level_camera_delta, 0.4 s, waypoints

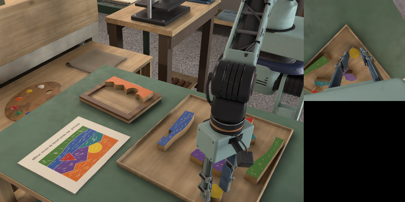R 143 558 477, 0 100 1, -87 1 -50, 43. Base. Camera 601, 0 56 83, 100 0 0

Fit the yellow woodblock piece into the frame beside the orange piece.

R500500500500500500482
